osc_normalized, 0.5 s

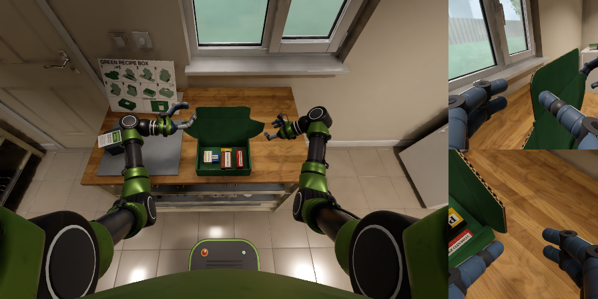R 647 -225 1002, 56 40 -72, 70 -70 16, 45, tips 0 -32 145, 12 31 147, -12 31 147. L 651 146 1127, 65 -76 -1, -74 -63 -23, 37, tips 0 27 146, 12 -26 147, -12 -26 146. Base. Head 0 60. Camera 102 -1 1755, 50 0 -87, 0 -100 0

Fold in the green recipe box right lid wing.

[0.010, 0.212, -0.078, 0.009, -0.015, 0.006, 0.27, 0.000, 0.000, 0.000, 0.000, 0.000, 0.000, 0.000, 0.000, 0.000, 0.003, -0.201, 0.003, -0.027, 0.023, -0.129, 0.41, 0.000, 0.000, 0.000, 0.000, 0.000, 0.000, 0.000, 0.000, 0.000, 0.000, 0.000, 0.000, 0.000, 0.000]
